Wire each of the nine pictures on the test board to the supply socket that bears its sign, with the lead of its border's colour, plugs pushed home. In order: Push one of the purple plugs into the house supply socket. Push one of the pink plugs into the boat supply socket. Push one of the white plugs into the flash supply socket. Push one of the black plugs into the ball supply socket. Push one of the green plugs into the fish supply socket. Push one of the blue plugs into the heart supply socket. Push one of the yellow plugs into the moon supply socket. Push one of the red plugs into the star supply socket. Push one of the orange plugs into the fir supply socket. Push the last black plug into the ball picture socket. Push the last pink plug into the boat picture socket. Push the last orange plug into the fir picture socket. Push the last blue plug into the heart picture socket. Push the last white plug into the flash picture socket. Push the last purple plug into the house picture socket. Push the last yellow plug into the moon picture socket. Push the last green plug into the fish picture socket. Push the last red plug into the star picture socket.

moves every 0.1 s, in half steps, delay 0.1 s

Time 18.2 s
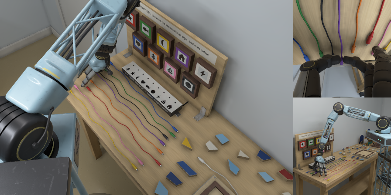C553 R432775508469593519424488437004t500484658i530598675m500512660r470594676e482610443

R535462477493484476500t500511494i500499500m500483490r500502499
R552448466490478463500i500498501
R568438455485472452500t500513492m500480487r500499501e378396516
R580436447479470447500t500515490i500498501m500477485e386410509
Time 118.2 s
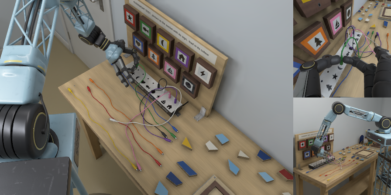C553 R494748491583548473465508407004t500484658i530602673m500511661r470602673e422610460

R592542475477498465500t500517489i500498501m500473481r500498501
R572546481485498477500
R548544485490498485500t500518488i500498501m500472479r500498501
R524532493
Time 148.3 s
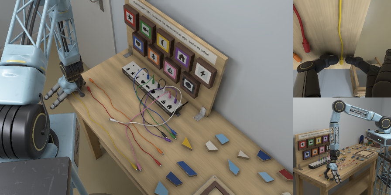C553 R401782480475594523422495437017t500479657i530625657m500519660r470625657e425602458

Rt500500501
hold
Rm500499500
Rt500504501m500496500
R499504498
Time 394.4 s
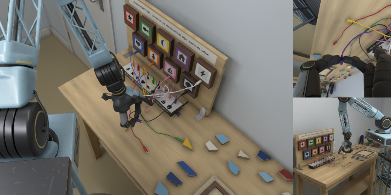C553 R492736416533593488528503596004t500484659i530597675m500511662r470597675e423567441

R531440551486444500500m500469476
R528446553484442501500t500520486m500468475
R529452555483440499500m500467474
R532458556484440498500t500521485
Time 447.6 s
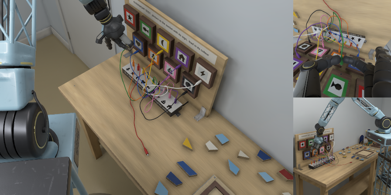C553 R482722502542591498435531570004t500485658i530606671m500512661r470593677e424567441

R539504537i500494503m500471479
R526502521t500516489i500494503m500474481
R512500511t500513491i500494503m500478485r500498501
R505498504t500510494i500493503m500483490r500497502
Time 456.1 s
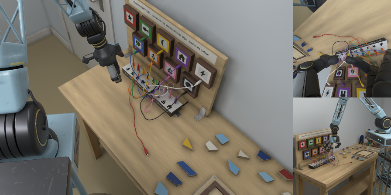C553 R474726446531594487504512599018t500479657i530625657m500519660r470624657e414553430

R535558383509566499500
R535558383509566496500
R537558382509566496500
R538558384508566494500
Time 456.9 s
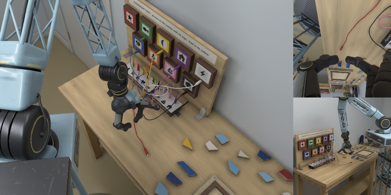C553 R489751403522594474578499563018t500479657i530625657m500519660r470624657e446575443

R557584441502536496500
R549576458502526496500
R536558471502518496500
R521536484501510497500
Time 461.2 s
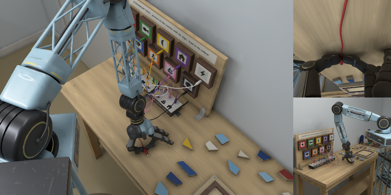C553 R499782395518594471592495538005t500483657i530622659m500511660r470618662e470608449

R502490499
R499476498t500505498m500492496r500497502
R499460498t500506497i500493505m500491495r500495503
R500460500i500492505m500490495r500492505
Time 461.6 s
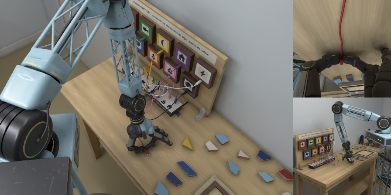C553 R499779395518594471592494538005t500484658i530615665m500511660r470612667e469603448

R500478500t500504498i500492505m500493497r500492505
Ri500492505r500492505
Ri500493504r500492504
Ri500492504
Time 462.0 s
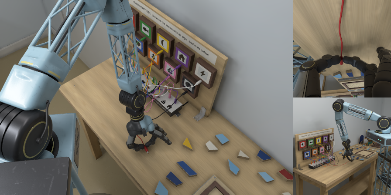C553 R499775395518594470592495538005t500484658i530604671m500511661r470601674e468600447

R498494501t500506496i500494503m500490494r500497501
R493484504500496500500t500509495m500486492
R486466512500492500500i500497502m500485491r500499500
R476444518499486503500t500510494i500497502r500498501
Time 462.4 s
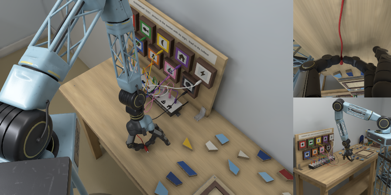C553 R499773395518594471591495540004t500484658i530598674m500511661r470597675e465597448

R467426527499480503500m500484491
R459416532499476506500i500498501
R452418544499470506500t500512493m500482489
R445424555499464506500
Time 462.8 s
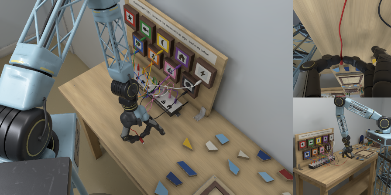C553 R492758401520594474585497553004t500484658i530596676m500511661r470596676e451580444

R439434564496458505500t500513493i500502499m500480488r500502499
R437442571496454505500t500513492i500504498m500480487r500504498
R435448576496450505500t500514491i500505498m500479486r500505498
R435450576496450505500i500505498m500478485r500505498
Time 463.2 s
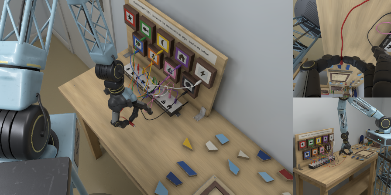C553 R478743417524595480561501579004t500484658i530599674m500511661r470599674e429567441

R435450576495450503500i500504498r500504498
R434450577495450503500t500515490m500477484
R437450578495452503500
R440452580496454501500t500516490m500476484
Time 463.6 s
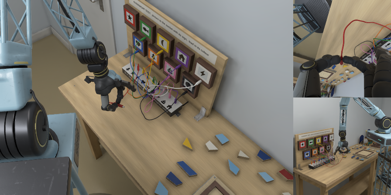C553 R464733433528595486529506595004t500484658i530603672m500511661r470603672e410557433

R448458585494454499500i500499500m500475483r500499500
R455464592494456499500
R467472599494462499500t500517488i500498501m500474481r500498501
R479480605496466501500
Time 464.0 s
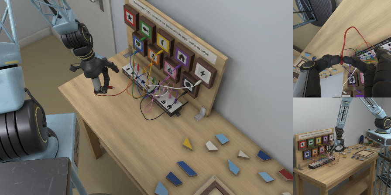C553 R455725452532594491499510600004t500484658i530601673m500511661r470601673e400553427

R482486608494466499500i500498501m500472480r500498501
R484486609494466499500e509510513
R482486610496466498500t500518487i500498501m500471479r500498501e510514515
R485486611496468498500
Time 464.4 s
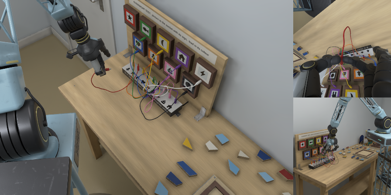C553 R452722471534594494478514597004t500484658i530600674m500511661r470600674e401555430

R486488610496468498500t500519487i500498501m500470478r500498501
R486486610495468496500
R492490608495470496500t500520485i500497501m500469476r500497501
R507494605496474498500
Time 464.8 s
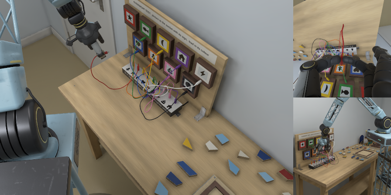C553 R449719497537593499455519587004t500484658i530597675m500511661r470597675e403560435

R524500602497478499500
R544506598499484498500i500499501r500499501
R555512593499488498500
R560514590500490500500
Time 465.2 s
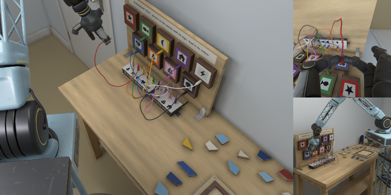C553 R456720517538592501445522581004t500484658i530596676m500511661r470596676e411569442

R560514583502492499500
R557510572502494499500
R543508553
R530504535502498499500t500519487i500499501m500470478r500499501
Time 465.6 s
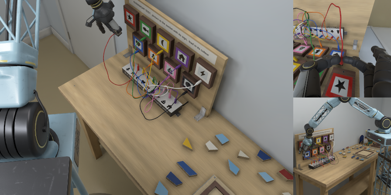C553 R466723531538592502442523578004t500484658i530595676m500511661r470595676e420580449

R518502519502498499500t500519486m500470477
R508500509t500517488i500497501m500474481r500497501
R502500503t500514491i500496501m500479486r500496501
Rt500510493m500484490
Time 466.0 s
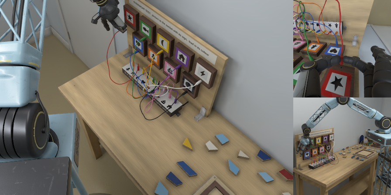C553 R470723535539592502441523578004t500484658i530593677m500511661r470593677e422582450

hold
Ri500502499r500502499
hold
hold
R507500503500498500500
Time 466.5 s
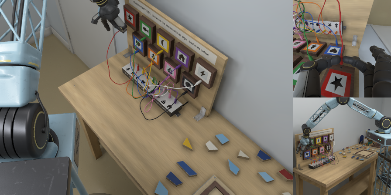C553 R470723535539592503441523578004t500484658i530592677m500511661r470592677e422582450

R513500506
R518500509
R517502511i500502500r500502500
R511500509500498500500
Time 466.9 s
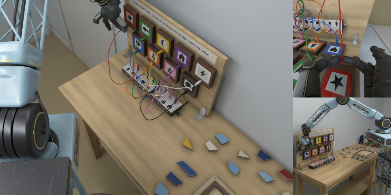C553 R472723537539592503441523577004t500484658i530593677m500511661r470593677e424583451

R509500506
R508498504
R507500503
R505500504
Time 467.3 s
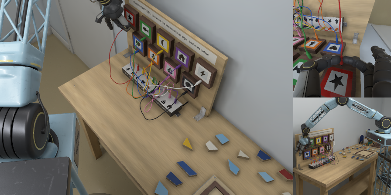C553 R474723538539592503440523577004t500484658i530595677m500511661r470595677e425584451

R505500504
R506498506
R506498506t500511493m500482489
Rt500513491m500479486
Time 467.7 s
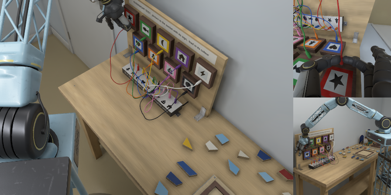C553 R475723539539592503440523577004t500484658i530595677m500511661r470595677e426584451

Rt500515490m500477484
Rt500517488m500474481
Rt500519487m500471478
Rt500520486m500469476
R505498504
R506498506
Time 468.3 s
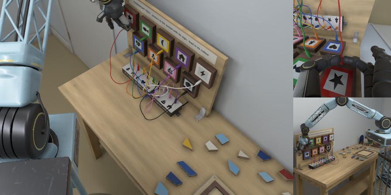C553 R475723539539592503440523577004t500484658i530595677m500511661r470595677e426585451

R510498508
R511498509
R514500510
R513502508
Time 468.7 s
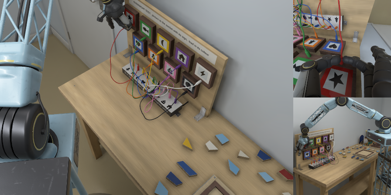C553 R476723540539592503440523577004t500484658i530595677m500511661r470595677e427586452

R510500508502500499500
hold
R505498504
R501498502
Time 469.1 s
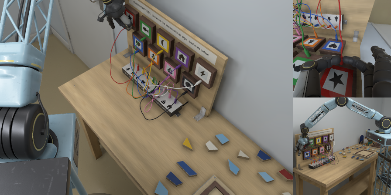C553 R476723540539592503440523577004t500485658i530595677m500511661r470595677e427586452

R500498500
hold
hold
Rt500511493m500482489
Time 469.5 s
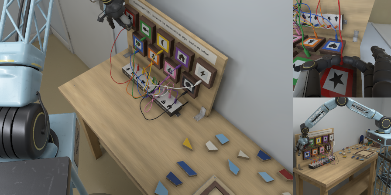C553 R476723540539592503440522577004t500485658i530595677m500511661r470595677e426585452

Rt500499500m500499500
Rm500501500
Rt500499500
Rt500499500m500501500
Rt500498500m500501500
Rt500495500i500502499m500505500r500502499
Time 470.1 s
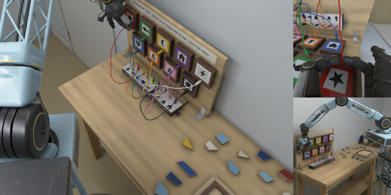C553 R476723540539592503440522577007t500483658i530595677m500513662r470595677e426585451

Rt500494500i500516491m500509499r500516491
Rt500496500i500517491m500507499r500517491
Rt500499500i500516490m500503499r500516490
Ri500513491r500513491
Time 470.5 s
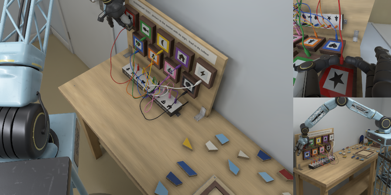C553 R476723540539592503440522577019t500478658i530610668m500520661r470610668e426585452

Ri500506495m500499500r500511491
Ri500508494r500512490
Rm500499500
R499498498r500503497
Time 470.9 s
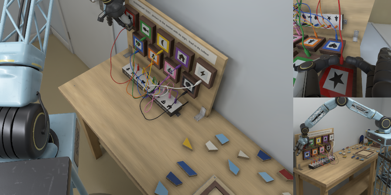C553 R476723540539592503440522577018t500479658i530617664m500520661r470623659e426585452

R496496498i500505496
R493492497i500505496r500501499
R491486497i500505496r500504497
R483474492i500503497
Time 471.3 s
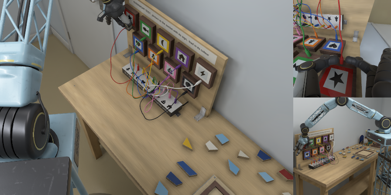C553 R475722539539592503440523577017t500479658i530623659m500519660r470623659e426584451

R472460487r500502498
R456450477
R441448462
R428450449
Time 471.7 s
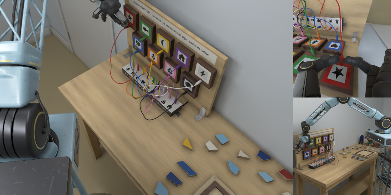C553 R468714536539592504440522577017t500479658i530624657m500519660r470625656e420574446

R421454439
R417458433
R415460429
R419464432
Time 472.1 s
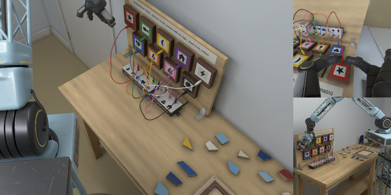C553 R452705523539592504440522577017t500479658i530624657m500519660r470625657e409560436

R427468440
R443476454
R462482468
R479490483
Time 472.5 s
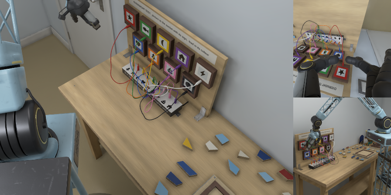C553 R439699512539592504440522577017t500479658i530624657m500519660r470625657e402552428

hold
hold
hold
hold
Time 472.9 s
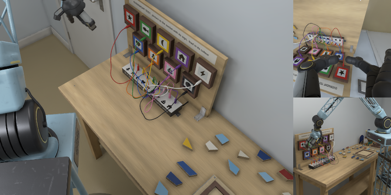C553 R437698511539592503440523577017t500479658i530624657m500519660r470625657e402552427

hold
hold
hold
hold
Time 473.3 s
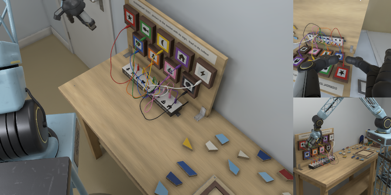C553 R437698511539592503440523577017t500479658i530624657m500519660r470625657e402552427

hold
hold
hold
hold
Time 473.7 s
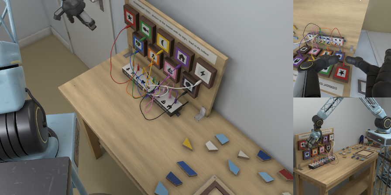C553 R437698511539592503440523577017t500479658i530624657m500519660r470625657e402552427

done
